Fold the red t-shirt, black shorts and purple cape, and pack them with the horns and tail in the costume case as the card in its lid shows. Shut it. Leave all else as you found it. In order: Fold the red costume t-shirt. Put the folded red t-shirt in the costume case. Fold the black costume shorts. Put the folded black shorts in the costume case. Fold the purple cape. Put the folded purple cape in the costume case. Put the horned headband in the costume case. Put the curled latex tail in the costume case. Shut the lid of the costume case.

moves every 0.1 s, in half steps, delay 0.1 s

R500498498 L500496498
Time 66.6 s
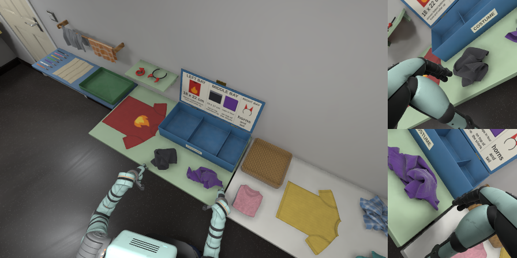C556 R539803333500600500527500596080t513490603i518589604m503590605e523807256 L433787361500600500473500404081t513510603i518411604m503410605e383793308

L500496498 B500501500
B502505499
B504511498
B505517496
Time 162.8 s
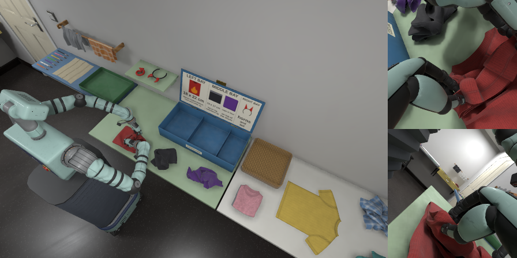C556 R385832439456586527426449544003t513533603i517549605m504550605e417793349 L399832463481598511416478550003t514467604i518452605m504452605e324753475

R496492502491500487500t500491501i501504500m500504500 L494494500497502492500t498507501i500496500m500496500
R496492504491500485500t500489500i500508500m500507500 L494494502496502494500t499510500i500492500m500493500
R496492502493500485500t500497500i500503500m500502500 L494494500496500494500t500503500i500498500m500498500
R496492502493500487500t500494500i500507500m500507500 L494494500496500494500t500506500i500493500m500494500
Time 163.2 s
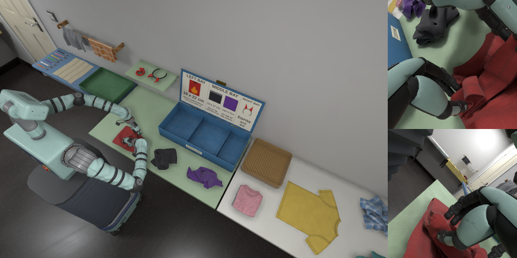C556 R385832440465591521421460547022t513521604i518556605m503556605e421791350 L399832463487599508416484551020t512477604i518445605m503445605e321754477

R496494502491500487500t500498500i500502500m500503500 L494494500494500494500t500502500i500498500m500498500
R494494502491500485500t500493500i500507500m500508500 L496494500494500494500t500507500i500493500m500493500
R496492502493500485500t500497500i500502500m500503500 L496494500497500492500t500502500i500499500m500498500
R496494502493500487500t500493500i500507500m500507500 L494494500497500492500t500507500i500494500m500493500
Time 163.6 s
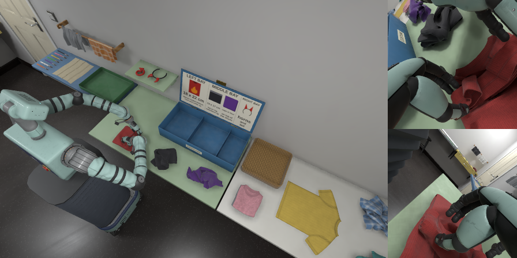C556 R385831440475596515418471549033t512517604i518562605m503563605e424788352 L399831463492600505415490552030t512482604i518439605m503439605e318755480

R496494502491500487500t500498500i500502500m500502500 L494494500496500494500t500502500i500498500m500498500
R496494502493500489500t500493500i500507500m500507500 L494494500496500496500t500507500i500493500m500493500
R498494502497500492500t500489500i500511500m500510500 L496494500498500496500t500511500i500489500m500489500
Rt500487500i500512500m500512500 Lt500514500i500486500m500486500
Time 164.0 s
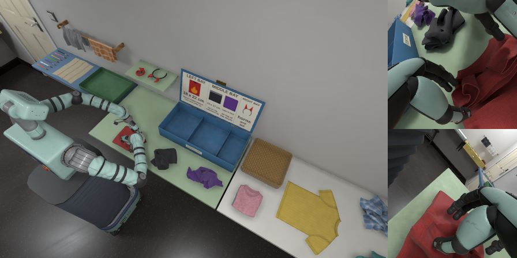C556 R385831440484598510416481551044t512511604i518568605m503568605e427786355 L398830463496600502415495552041t512487604i518434605m503434605e315756482

hold
hold
hold
hold
R494496502494500494500 L494498500494500494500
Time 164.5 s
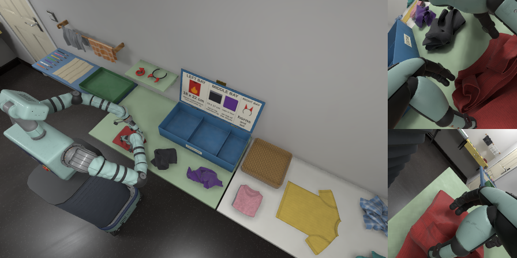C556 R385830440485598510416482551066t512500604i518578605m503579605e427785356 L398830463497600502415496552065t512499604i518422605m503422605e315756482

R492496503491500485500 L492498499491500487500
R492498505488500479500 L490498499489500481500
R491498507484500475500 L488498499486500477500
R491496507484500475500 L488498501486500477500
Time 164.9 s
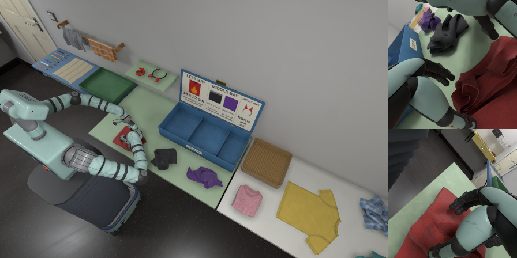C556 R384831441494600504414493551066t512500604i518578605m503579605e429784360 L398830463505600497415506552066t512500604i518422605m503421605e310760484

R494496506486500475500 L490500499488500477500
R496498504488502477500e499496540 L492502497488500479500
R496500502487502481500 L492502497487500483500
R494500500489500483500 L494500498489500483500
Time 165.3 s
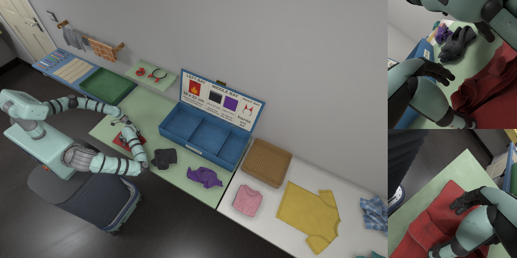C556 R384831442513599492416515552066t512500604i518578605m503579605e430781370 L396831463522597487417526550066t512500604i518422605m503421605e300770484

R496502500491498485500 L496502500491500485500
R500504498493500487500 L500506498493500487500
R504508496493500489500 L504508494495500490500
R509504493 L509504491
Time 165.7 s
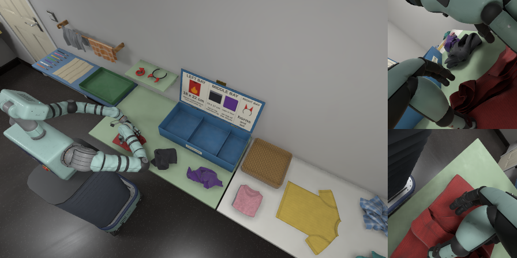C556 R384832442525596485418530550066t512500604i518578605m503579605e430780376 L397832462533592479421539548066t512500604i518422605m503421605e296780479

R513500491 L511498489
R513498489 L513498489
R513496489 L515498489
R515496489 L515496489
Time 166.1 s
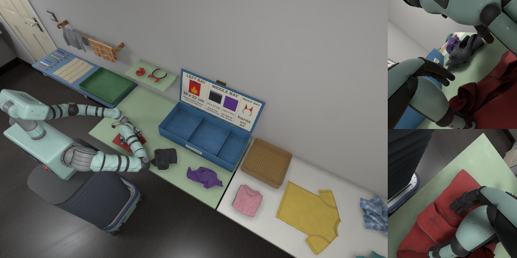C556 R387833440526595484419531549066t512500604i518578605m503579605e431779374 L400833460534591479422540547066t512500604i518422605m503421605e299780477

R515498489 L515496489
R515498489 L515496487
R517498487 L515496487
R519496487 L517496485e523494490
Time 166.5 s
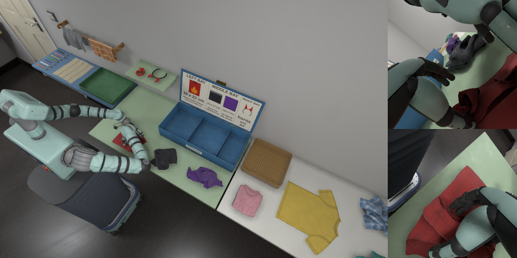C556 R391833438526595484419531549066t512500604i518578605m503579605e432778371 L403833458534591479422540547066t512500604i518422605m503421605e302780475

R519496487 L519496487e523494488
R515498489 L515496489e519498487
R511498491 L509496493e515498489
L504496496e509498493
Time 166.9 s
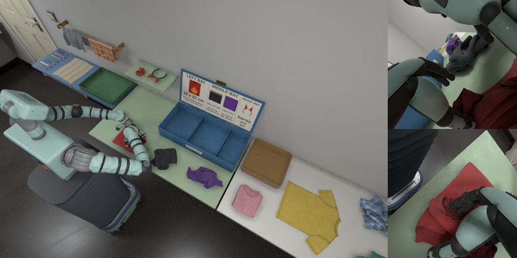C556 R395833435526595484419531549066t512500604i518578605m503579605e434776368 L408833456534591479422540547066t512500604i518422605m503421605e307779473

Le504500496
hold
hold
hold
hold
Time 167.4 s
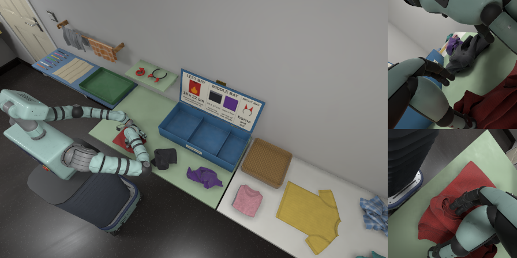C556 R396833435526595484419531549066t512500604i518578605m503579605e434776367 L409833455534591479422540547066t512500604i518422605m503421605e308779472

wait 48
R502498496 L500498496
R509498493 L507498492
R513500489 L513498489
R517500487 L515498487500500498500
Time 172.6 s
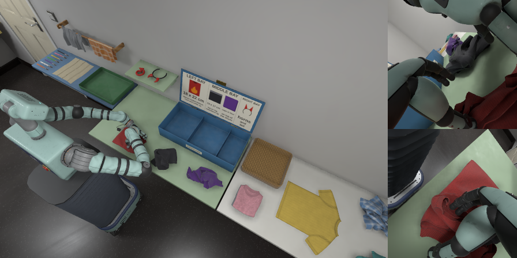C556 R398833433526595484419531549066t512500604i518578605m503579605e434775365 L410833454534591479422540547066t512500604i518422605m503421605e310779470

R519500487 L517498485
R517500487 L517498487
R517500485 L517498487
R519498485 L517498485e527488482
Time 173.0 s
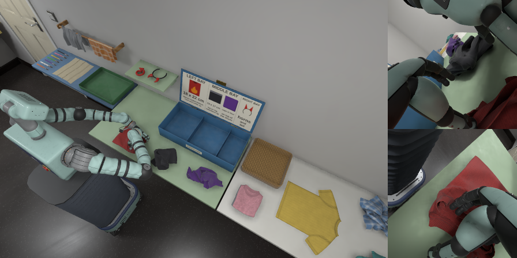C556 R403834431526595484419531549066t512500604i518578605m503579605e436774361 L415834451535591479422541547066t512500604i518422605m503421605e315779466

R521496486 L519496485e529484482
R521496486 L521496486e532484476
R519498485 L521496484e532486470
R519496487 L519494485e530486468
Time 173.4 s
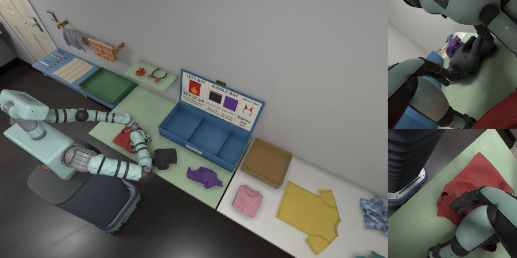C556 R408834428526595484419531549066t512500604i518578605m503579605e437771357 L420834448535591479422541547066t512500604i518422605m503421605e322775461

R515496491 L513496489e524486474
R511494493 L507494492e517488481
R507490492 L504488494e511490491
R502484494 L504482494e506490500
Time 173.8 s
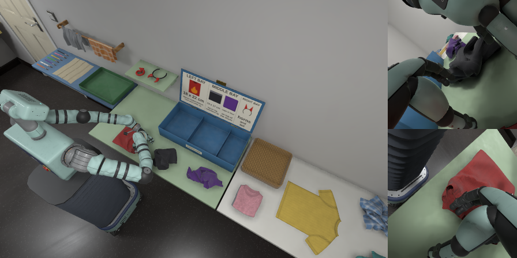C556 R411833426526595484419531549066t512500604i518578605m503579605e437770356 L423833446535591479422541547066t512500604i518422605m503421605e325773457

R502478496 L502478496e501490508
R504472496 L502472496
R502468496 L500468496
R500466498 L498466496
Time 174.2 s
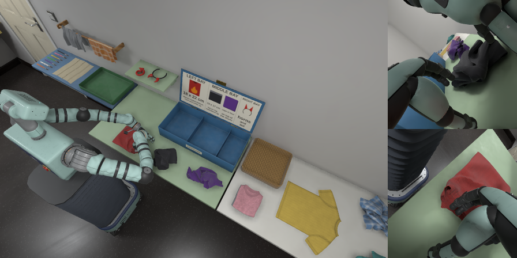C556 R412828425527595484419531549066t512500604i518578605m503579605e439766354 L425828446535591479422541547066t512500604i518422605m503421605e325770461

R498470500 L496470498
R498478500 L496478500
R498486498 L496486500
hold
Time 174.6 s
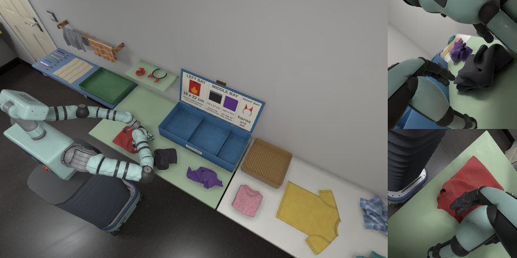C556 R412824425526595484419531549066t512500604i518578605m503579605e440763354 L425824446535591479422541547066t512500604i518422605m503421605e324769464

hold
hold
R494496504t500501500 L483490509500494500500
R487494509502500500500i500499500m500499500 L464484521502486502500
R481490517 L445480532502480504500
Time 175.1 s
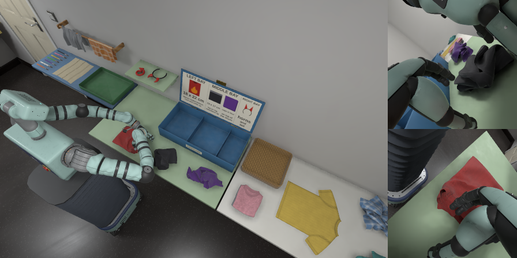C556 R412823425526595484419531549066t512500604i518578605m503579605e440763355 L424823446535591480421541546066t512500604i518422605m503421605e322768467

R474490520t501502500i500498500m500498500e495516520 L431476537502476504500t501498500i500501500m500501500
R472490520 L427474541502474504500t501499500
R472492520502500502500t500502500m500498500 L429476543502474506500e491378543
R472494522i500499500 L431478543500472506500
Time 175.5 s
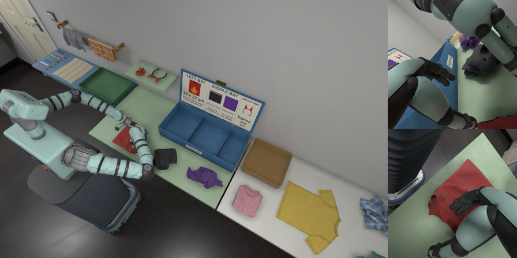C556 R407822429526595484419531549063t513501604i518577605m503577605e440765359 L410819455536593488413538532064t513499604i518422605m503422605e314749484

R472494522502500502500t500502500i500498500m500498500 L432478545500472504500t500499500
R468494526 L432480545502472502500i500501500m500501500
R466494528502500502500t500503500i500498500m500498500 L433482543502472502500
R466494528 L437484543502470502500t500495500i500503500m500502500
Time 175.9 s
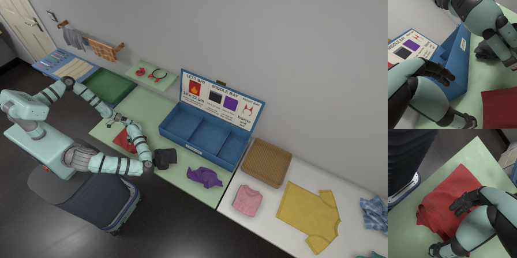C556 R401821435525596485418529550059t513503604i518575605m503575605e438768365 L395815465535593495407536512063t513498604i518423605m503422605e311729489

R466498530502500502500t500503500i500498500m500497500 L439486544500470502500t500499500i500501500m501500500
R463498533t500505500i500496500m500499500 L443488544500470500500i500501500m500501500
R459500535502500502500t500503500i500497500m500498500 L444490546502468498500t499500500
R457500537502500502500t500504500i500497500 L446492548502468498500i500501500m500502500
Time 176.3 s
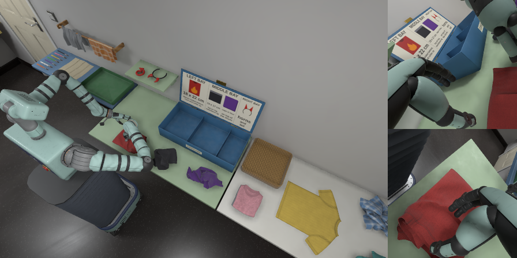C556 R394821442523596486418527550053t513506604i518572605m503573605e436771373 L381812475535594503407535490060t513496604i518424605m504423605e305721492

R455502539504500502500t500509500i500494500m500496500 L448492546502468498500t500499500i500502500m500502500
R455502541504500502500t500501500i500499500m500499500 L448492546502468496500t500496500i500503500
R457502539502500504500t500505500i500497500m500498500 L449492544502468496500t500498500i500502500m500502500
R459504537502500504500t500498500i500501500m500498500e471522538 L447490544502468496500t500496500i500503500e463504515
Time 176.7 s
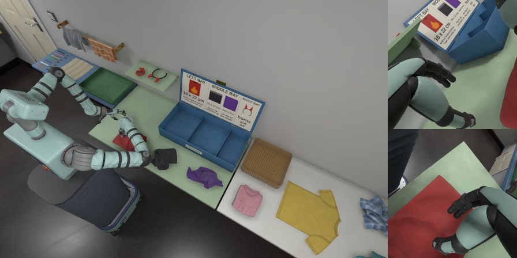C556 R384822451521597488417525550043t513513604i518567605m503570605e432775384 L370811486535593513413538467057t512495604i518426605m503425605e298718495

R461506533504500502500i500499500m500497500 L447490542502468494500t500499500i500501500m500502500e444514522
R464506529504500502500 L445490540504468494500e434524523
R468506528 L441488540504470496500i500501500m500502500e437522517
R472508522502500502500 L437484537504472496500e435514513
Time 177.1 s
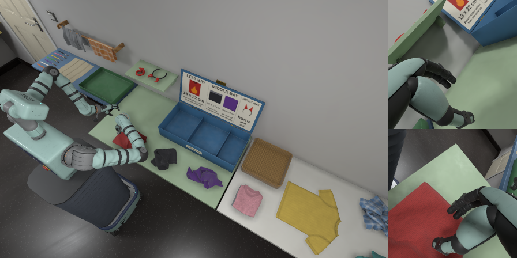C556 R376824459519598489417522551043t513511604i518567605m503568605e425779391 L358809496534591523425541448052t513493604i518428605m504427605e287721499

R477512518 L437480535504472496500t500498500i500502500m500503500e431510511
R479514516504500502500 L437470535504472496500t500496500i500503500m500501500e431506505
R481518515504500504500 L435468535504474494500t500498500m500502500e432498501
R483520511 L435464537506476494500t500496500i500503500m500502500
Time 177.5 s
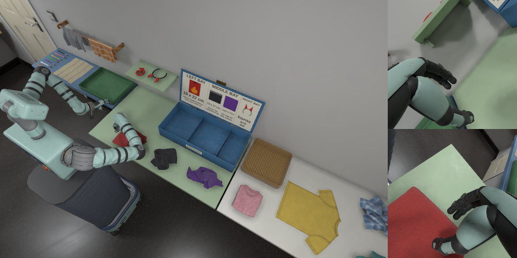C556 R370827464517598490416520551043t513511604i518567605m503568605e421781396 L343805505530589533439545434049t513491604i518430605m504430605e271722501

R483522509502500502500 L437462535506476496500t501491499i500506499m500504499e440484494
R490520505 L448468528504480498500t500499500i500501500m500501500e450490492
R494512504 L464476519504486498500m500501500
R498504502 L483484509
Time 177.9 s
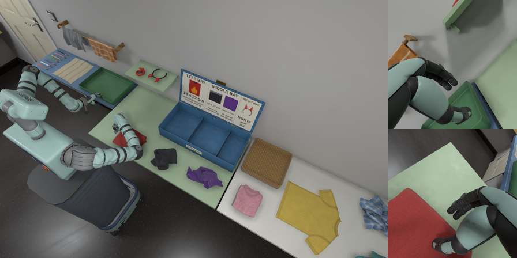C556 R367833466515598491416518551043t513511604i518567605m503568605e417784397 L330798513527587541453549427039t513485604i517435605m504432605e258719499

R500500498 L496492502502498500500
hold
hold
hold
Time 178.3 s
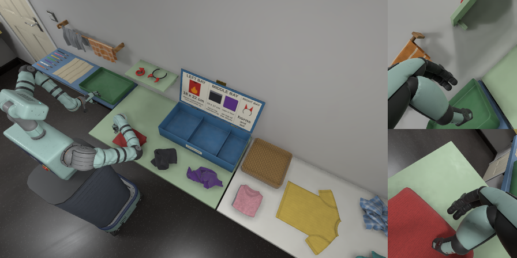C556 R367834467515598491416518551043t513511604i518567605m503568605e416785397 L327796515526586543455550426043t513489604i518433605m504432605e256719499

hold
L500498496
R502496496 L502498496
hold
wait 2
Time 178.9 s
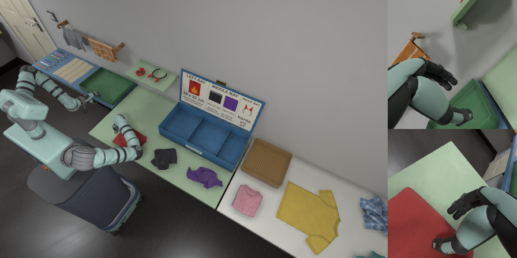C556 R367833466515598491416518551043t513511604i518567605m503568605e416785397 L328796515526586543455550426043t513489604i518433605m504432605e256719499

R498504500
R498512500
R500514498
R500514498
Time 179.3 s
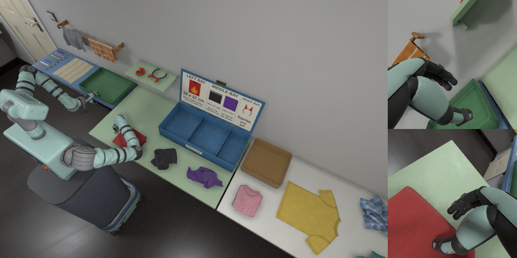C556 R367836467516598491416518551043t513511604i518567605m503568605e416786397 L328796515526586543455550426043t513489604i518433605m504432605e256719499

R498514500500500502500 L500496496
R498512500
R500506498
R500500498
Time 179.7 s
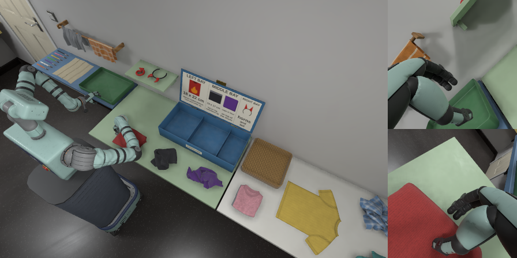C556 R366839467515598491416517551043t513511604i518567605m503568605e414787397 L328796515526586543455550426043t513489604i518433605m504432605e256719499

hold
hold
R500498498
R500502498
R500506498
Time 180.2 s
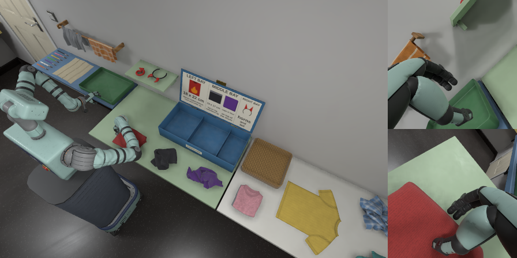C556 R367839467515598491416517551043t513511604i518567605m503568605e414787397 L328796515526586543455550426043t513489604i518433605m504432605e256719499

R500506498
R500506498
R500508498
R498508498
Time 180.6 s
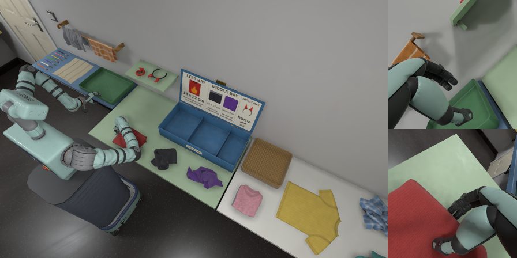C556 R367841467515598491416517551043t513511604i518567605m503568605e414788396 L328796515526586543455550426043t513489604i518433605m504432605e256719499

hold
hold
Ri500501500
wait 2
Rt500503500i500498500m500498500
R500500496t500505500i500497500
R500502496t501513499i500492499m500496499
Rt502519497i500488499m500494499
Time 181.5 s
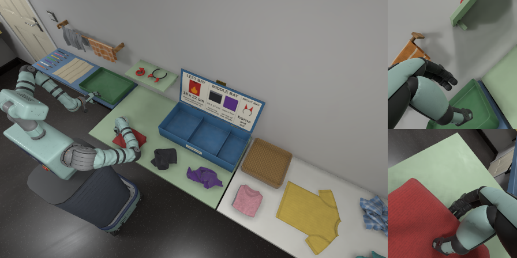C556 R366842467515598491416517551041t512512604i518566605m503566605e413788396 L328796515526586543455550426043t513489604i518433605m504432605e256719499

R502502498t501511498i500493499m500496499
Rt500504500i500498500m500497500
Rt500499501
R498502498t500498501i500501501
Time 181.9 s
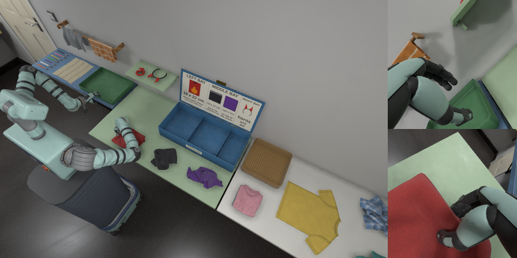C556 R367843467515598491416517551024t513523603i518558604m503561604e413788396 L328796514526586543455550426043t513489604i518433605m504432605e256719499

Rm500499501
hold
R502502498t500499500
Rt500498500i500501500
Rt499496501i500503500m500502500
Rt499495501i500504500
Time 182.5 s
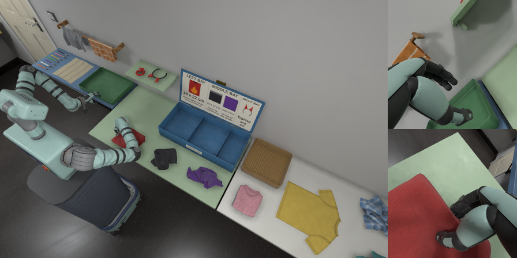C556 R366843467515598491416517551026t513520604i518559605m503560605e413788396 L328796515526586543455550426043t513489604i518433605m504432605e256719499

Rt499495501m500503500
R502504496t499496500i500504500
Rt500499500i500502500m500501500
Rt500505499i500498500m500499500
R500502498t501510499i500495500m500497500
Rt501516497i500491499m500495499
Rt502520494i499489497m500494498
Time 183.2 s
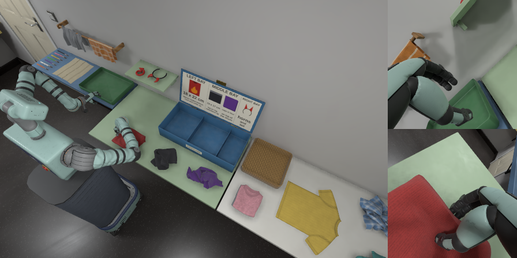C556 R366843467515598491416517551028t513519604i518559605m503561605e413788396 L328796515526586543455550426043t513489604i518433605m504432605e256719499

R500504496t502523492i499487496m500492498
Rt502521492i499488496m500493498
R498502498t502517494i500489497m500494499
Rt503520492i500487496m500494499
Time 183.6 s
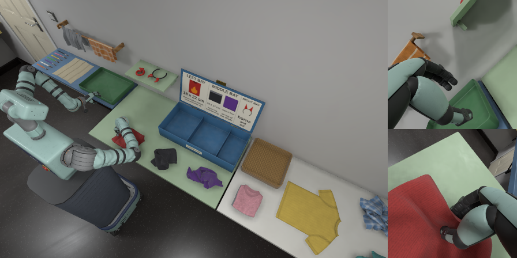C556 R367843467515598491416517551010t513531602i517552603m503554603e413788396 L328796514526586543455550426043t513489604i518433605m504432605e256719499

R500502498t503521491i500485495m500493498
Rt503523490i500484494m501492498
Rt503524489i499483493m501492497
Ri499482493m501492497
Rt503525488m500491497
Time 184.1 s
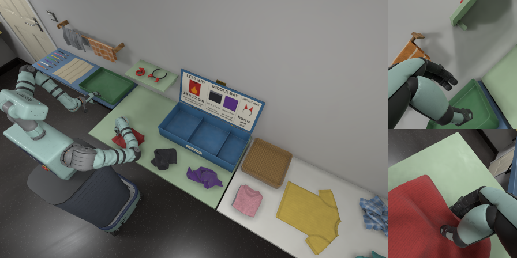C556 R367843467515598491416517551007t513532602i517552604m504552604e413788396 L328796514526586543455550426043t513489604i518433605m504432605e256719499

hold
Ri499481492m500491496
Rm500490496
Rt503526487i498480492
Ri497481492
hold
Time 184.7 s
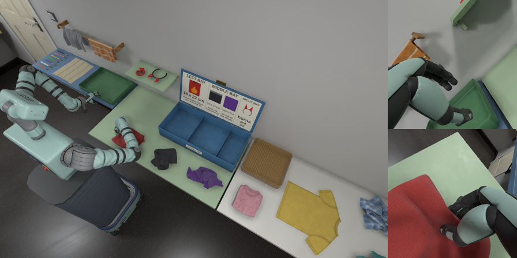C556 R367843467515598491416517551006t514532603i520551605m504551605e413788396 L328796515526586543455550426043t513489604i518433605m504432605e256719499

Ri498480492
hold
hold
Ri504480491m501490495
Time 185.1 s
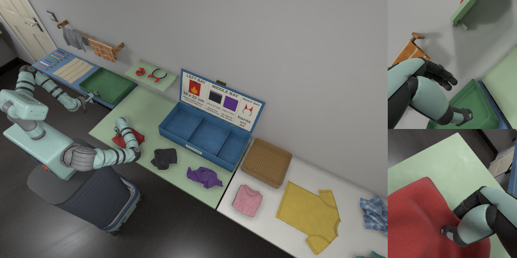C556 R366843467515598491416517551006t512532603i513550605m503550605e413788396 L328796514526586543455550426043t513489604i518433605m504432605e256719499

Rt504527486
hold
hold
Rm500490496
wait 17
R502490496500500498500
R506478494
R510466495498500498500t505528486
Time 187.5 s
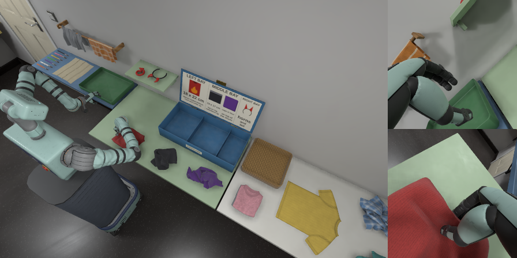C556 R367841467516598491416518551005t512532603i513551605m503549605e413788396 L328796515526586543455550426043t513489604i518433605m504432605e256719499

R511454493498498496500
R513448489
R515448487
R519450487i503479491
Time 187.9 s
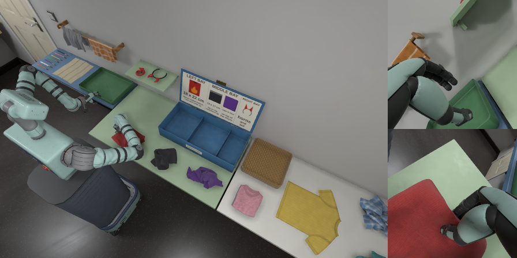C556 R370830465518598490416520550005t513532603i513551605m503549605e420782396 L328796515526586543455550426043t513489604i518433605m504432605e256719499

R521452486
R521452486 L500498498
R521452486m501490495
R521452484
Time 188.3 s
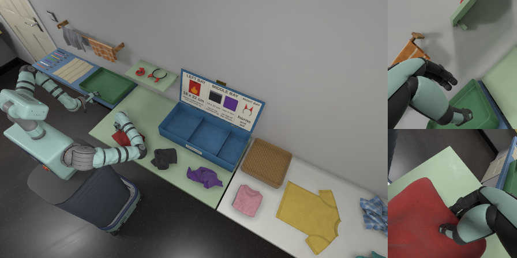C556 R374821462518598490416520550005t515532603i519551606m503549605e424778395 L328796515526586543455550426043t513489604i518433605m504432605e256719499

R523452484
R523452486
R521452486e519476491
R521452486500502502500
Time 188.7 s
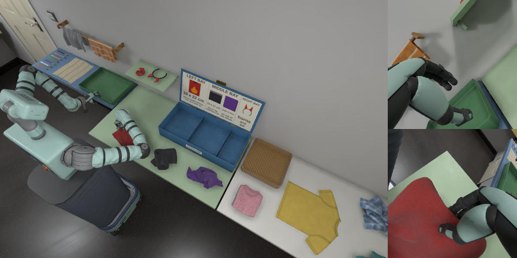C556 R379811459517598490416520550005t516532603i519551606m503549605e430771393 L328796515526586543455550426043t513489604i518433605m504432605e256719499

R521452486502502504500t501528485
R521452486504502504500
R521452486504504506500
R523452486503506508500
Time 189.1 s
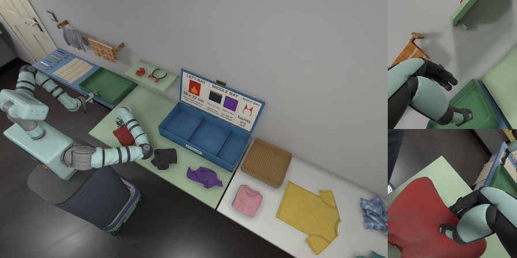C556 R385800456514599492417516553005t515532603i519551606m503549605e436764388 L328796515526586543455550426043t513489604i518433605m504432605e256719499

R525452488503506508500
R525452488505506508500
R523452488506506506500
R523454488504508506500
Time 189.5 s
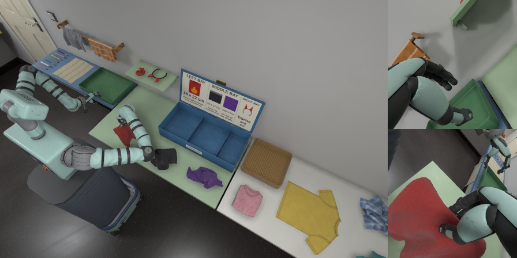C556 R389791454508600495418509557005t515532603i519551606m503549605e439760383 L328796515526586543455550426043t513489604i518433605m504432605e256719499

R525454490505512508500
R527454490506516506500e510486471
R527456492506520506500
R522464496504518506500
